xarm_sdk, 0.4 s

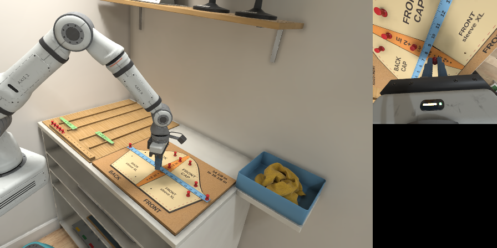R 370 -449 62, 0 0 -100, -98 -18 0, 12. Base. Camera -355 -787 665, 85 28 -45, 36 -93 10
arm.set_servo_cartesian([370.4, -448.9, 61.6, 179.9, -0.1, -79.7])
arm.set_gripper_position(90)
base.move(0.0, 0.0, 0.0)

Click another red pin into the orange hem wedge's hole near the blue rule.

arm.set_servo_cartesian([371.2, -449.5, 56.0, 180.0, -0.1, -79.7])
arm.set_gripper_position(0)
base.move(-0.1, 0.0, 0.0)
